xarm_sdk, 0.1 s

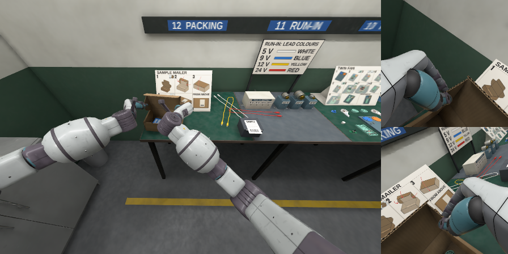R 822 66 172, 80 33 -50, 41 -91 5, 0, tips 23 53 153, 24 74 154, 9 56 79. L 844 290 171, 75 -43 -50, -52 -85 -5, 0, tips 24 -48 153, 26 -68 155, 9 -55 78. Base. Head 0 46. Camera 195 0 646, 69 0 -72, 0 -100 0
right.set_servo_cartesian([822.2, 66.1, 171.9, 173.8, -60.0, 29.5])
right.set_gripper_position(0)
right.move_thumb(23.1, 53.4, 152.6)
right.move_index(23.9, 73.9, 154.2)
right.move_middle(8.9, 55.6, 78.8)
left.set_servo_cartesian([844.0, 290.5, 171.2, -174.8, -59.7, -35.7])
left.set_gripper_position(0)
left.move_thumb(24.0, -48.2, 153.3)
left.move_index(25.8, -67.5, 155.1)
left.move_middle(8.5, -55.4, 78.5)
base.move(0.0, 0.0, 0.0)
head.move(0.1, 46.0)

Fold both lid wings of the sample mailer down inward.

right.set_servo_cartesian([807.7, 71.4, 153.8, 167.8, -64.0, 35.1])
right.move_thumb(23.5, 66.2, 147.0)
right.move_index(26.0, 60.3, 149.5)
right.move_middle(8.8, 55.6, 78.7)
left.set_servo_cartesian([828.7, 288.3, 154.8, -168.9, -63.6, -41.0])
left.move_thumb(28.7, -64.0, 147.8)
left.move_index(27.8, -51.4, 149.0)
left.move_middle(8.5, -55.5, 78.5)
base.move(-0.1, 0.0, 0.0)
